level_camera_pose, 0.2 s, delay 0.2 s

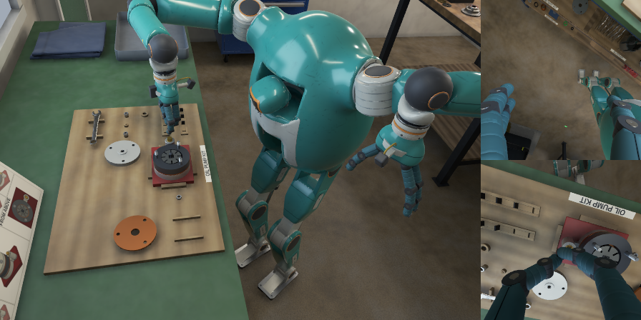R -159 700 866, 0 100 0, 50 0 -87, 7, tips 0 -7 144, 12 3 143, -12 31 147. L 331 557 521, -1 100 -1, -65 0 76, 126, tips 0 75 145, 12 -74 147, -12 -74 147. Base. Camera 822, 5 69 72, 100 -7 0
R460675466500600500550500413007t500500500i500500500m500500500 L583639380499600499435500576126t500500500i500500500m500500500 B500500500

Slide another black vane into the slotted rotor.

R463674459500600500574500433000t500507497i500492496
